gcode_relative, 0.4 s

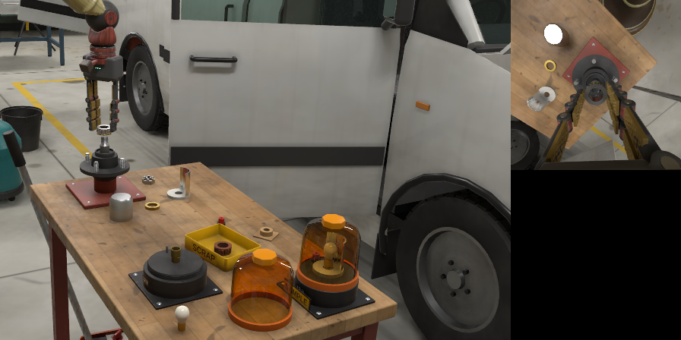R 489 247 203, 0 0 -100, -85 52 0, 39. Camera 378 -1473 723, 28 89 -35, 96 -27 7

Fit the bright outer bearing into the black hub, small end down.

G91 G1 X-1.4 Y1.1 Z-11.8 A0.4 B-0.5 C0.5 S28.4
